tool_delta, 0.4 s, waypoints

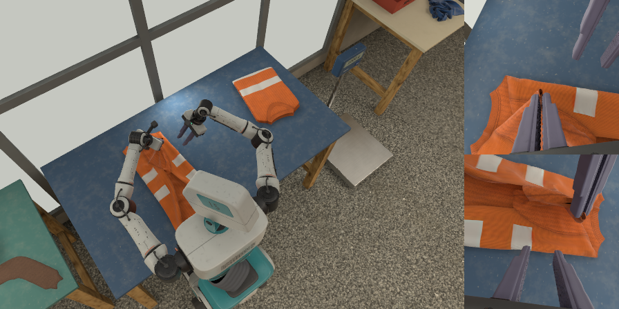R -207 1539 949, -46 88 -12, -60 -21 78, 36. L -317 1537 937, 20 86 47, 87 7 -49, 4. Base. Camera 1684, 2 87 49, 100 -3 0

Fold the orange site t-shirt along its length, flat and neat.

R500500500 L504505511498499505502
